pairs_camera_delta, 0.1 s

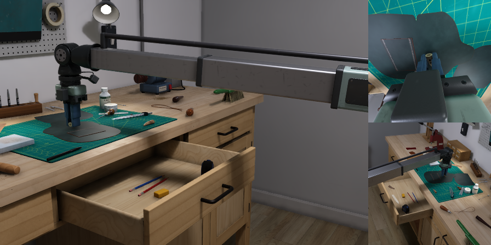R -359 -1 1360, 0 97 24, -82 -13 55, 15. Camera 497, 0 -97 -25

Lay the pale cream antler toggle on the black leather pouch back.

position x=+0 y=+2 z=+0 grip=-15
